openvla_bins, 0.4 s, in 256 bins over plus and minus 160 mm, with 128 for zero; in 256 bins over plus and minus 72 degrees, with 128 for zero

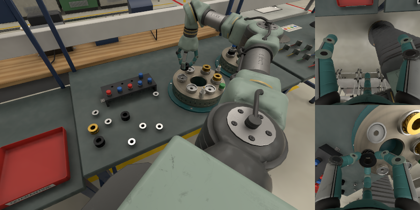R 139 -206 766, -1 66 75, 65 58 -50, 35, tips 0 -25 147, 23 14 147, -22 13 146. L -342 130 176, 0 66 75, 60 -60 53, 142, tips 0 82 147, 71 -41 147, -71 -41 147. Base. Head -53 49. Camera 583, 0 -66 -75

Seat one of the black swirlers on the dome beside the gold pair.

148 125 154 128 126 127 37 128 128 128 128 128 128 128 128 128 128 128 128 128 128 128 255 128 128 128 128 128 128 128 128 128 128 128 128 128 128
